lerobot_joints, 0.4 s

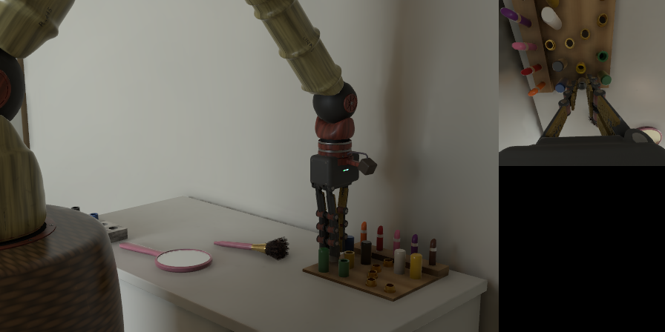R joints 3 38 31 71 -1 39 -93, 699 -42 46, 1 -1 -100, -100 -1 -1, 18. Torso joints 248. Base. Camera -308 -874 477, 67 71 -21, 73 -69 -1
{"j1.pos": 3.4, "j2.pos": 38.1, "j3.pos": 31.0, "j4.pos": 70.6, "j5.pos": -0.8, "j6.pos": 39.4, "j7.pos": -93.1, "grip.pos": 14, "t1.pos": 247.8, "forward.pos": 0.0, "left.pos": 0.0, "turn_left.pos": 0.0}

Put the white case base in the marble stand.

{"j1.pos": -0.9, "j2.pos": 31.9, "j3.pos": 31.4, "j4.pos": 75.2, "j5.pos": -0.9, "j6.pos": 40.5, "j7.pos": -88.2, "grip.pos": 6, "t1.pos": 247.9, "forward.pos": -0.1, "left.pos": 0.1, "turn_left.pos": 0.0}
